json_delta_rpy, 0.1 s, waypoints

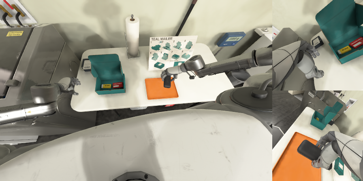R 456 -357 872, 0 3 -100, 41 91 3, 51, tips 13 15 134, 25 81 135, 7 82 136, -11 83 131. L 488 316 947, 7 0 -100, -100 5 -7, 59, tips 12 -13 134, 25 -88 135, 7 -89 135, -11 -89 131. Base. Head -13 64. Camera 115 -14 1505, 43 -10 -90, -23 -97 0

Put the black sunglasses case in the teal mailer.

{"right": {"position": {"x": 1.0, "y": 17.2, "z": 7.1}, "rotation": {"roll": 0.4, "pitch": 0.0, "yaw": -5.3}, "grip": 0.35, "thumb": {"thumb_x": 1.1, "thumb_y": 21.8, "thumb_z": -3.0}, "index": {"index_x": -0.9, "index_y": -11.3, "index_z": -1.9}, "middle": {"middle_x": -0.2, "middle_y": -7.3, "middle_z": -1.4}, "ring": {"ring_x": 0.0, "ring_y": -3.2, "ring_z": -0.5}}, "left": {"position": {"x": -0.2, "y": 0.6, "z": 0.0}, "grip": 0.58, "thumb": {"thumb_x": 0.1, "thumb_y": -1.5, "thumb_z": 0.2}, "index": {"index_x": 0.0, "index_y": -0.1, "index_z": 0.0}, "middle": {"middle_x": 0.0, "middle_y": -0.7, "middle_z": 0.0}, "ring": {"ring_x": 0.0, "ring_y": -0.1, "ring_z": 0.0}}, "base": {"forward": 0.7, "left": -0.4, "turn_left": 0.0}, "head": {"pan": 0.2, "tilt": -0.1}}
